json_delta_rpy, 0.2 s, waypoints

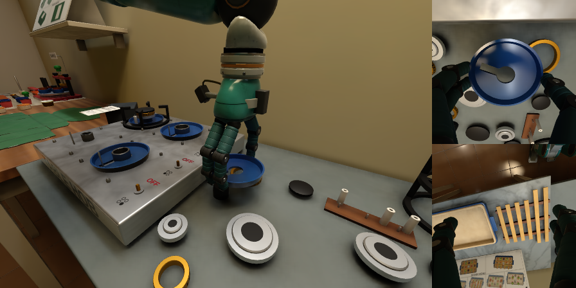R 238 -435 274, 0 0 -100, 0 100 0, 126, tips 0 -75 146, 12 74 147, -12 74 147. L 379 223 72, -1 1 -100, 99 11 -1, 93, tips 0 59 145, 12 -51 147, -12 -50 147. Base. Head 45 26. Camera 173 65 239, 63 64 -44, 71 -71 0

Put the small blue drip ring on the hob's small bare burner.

{"right": {"position": {"x": -0.1, "y": 0.1, "z": 0.1}}, "left": {"position": {"x": 0.0, "y": 5.7, "z": 6.6}, "rotation": {"roll": 0.0, "pitch": 0.0, "yaw": 0.3}, "grip": 0.62, "thumb": {"thumb_x": 0.0, "thumb_y": -10.0, "thumb_z": 1.0}, "index": {"index_x": 0.0, "index_y": 8.3, "index_z": 0.2}, "middle": {"middle_x": 0.0, "middle_y": 8.0, "middle_z": 0.1}}, "base": {"forward": -0.1, "left": 0.1, "turn_left": 0.0}, "head": {"pan": -0.1, "tilt": 0.0}}
